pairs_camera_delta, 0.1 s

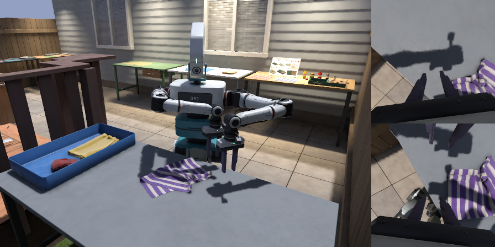R 152 175 1385, -4 95 30, -94 7 -35, 44. L 214 227 1232, 1 93 37, -93 14 -33, 44. Base. Camera 739, -1 -93 -37

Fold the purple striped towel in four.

R: position x=-5 y=-1 z=-1 rotation rx=+0.2 ry=-0.2 rz=-0.3 | L: position x=+0 y=-1 z=+0 rotation rx=+0.0 ry=+0.5 rz=+0.2 | base forward=+0 left=+0 turn_left=+0.0
